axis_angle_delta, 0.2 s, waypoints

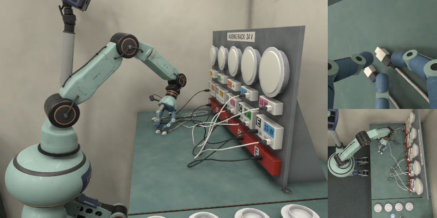R 369 139 834, -40 -53 -74, 45 59 -67, 26, tips 0 -21 147, 18 10 147, -18 10 147. Base. Camera 323 -1001 1252, 5 96 -29, 100 -7 -4

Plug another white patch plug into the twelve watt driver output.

position: -0.6 -0.9 -0.6; gripper: 2.6; thumb: 0.0 -0.1 0.0; index: 0.0 0.0 0.0; middle: 0.0 0.0 0.0
base: 0.0 0.0 0.0
